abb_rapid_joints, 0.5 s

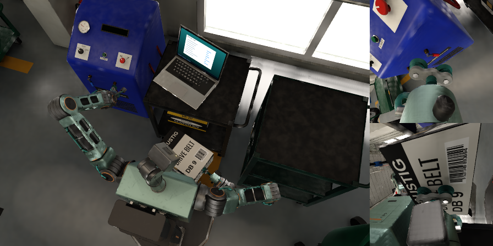R joints 44 49 43 103 -66 -36 -43, 287 -137 524, 32 93 20, 7 19 -98, 0. L joints 156 38 -10 124 19 25 85, 523 479 748, 65 26 -71, -57 -45 -69, 40. Torso joints 414. Camera -128 -243 2262, 35 16 -92, 31 -95 -5
T_ROB_R: MoveAbsJ [43.9,48.6,43.0,102.7,-66.4,-36.0,-43.1], vmax, fine, tool0;
T_ROB_R: g_MoveTo 0.0;
T_ROB_L: MoveAbsJ [155.9,38.1,-9.5,124.2,18.6,24.5,84.7], vmax, fine, tool0;
T_ROB_L: g_MoveTo 40.0;
Set_torso [414.3];

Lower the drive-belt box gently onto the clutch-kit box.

T_ROB_R: MoveAbsJ [42.8,48.2,44.2,102.1,-68.2,-37.5,-42.1], vmax, fine, tool0;
T_ROB_L: MoveAbsJ [156.7,37.9,-9.7,124.3,18.8,23.9,84.9], vmax, fine, tool0;
Set_torso [358.6];
